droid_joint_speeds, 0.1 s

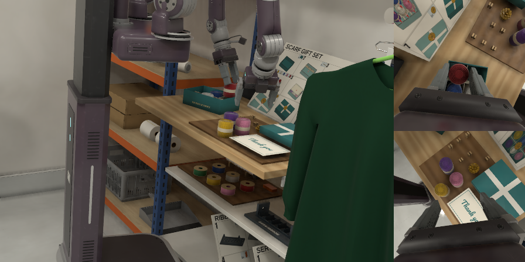R joints 44 22 47 100 47 36 16, 310 -298 148, 13 48 -87, 97 -25 1, 94. L joints 1 29 45 100 107 24 14, 418 105 116, 23 -39 -89, -86 -51 0, 48. Torso joints 807. Base. Camera -484 -1800 568, 36 88 -30, 93 -35 10

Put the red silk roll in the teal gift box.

[0.00, 0.01, 0.00, -0.01, 0.00, 0.00, 0.00, 0.00, -0.03, 0.19, 0.17, -0.27, 0.18, 0.02, -0.17, 0.55, 0.000, 0.000, 0.000, 0.00]
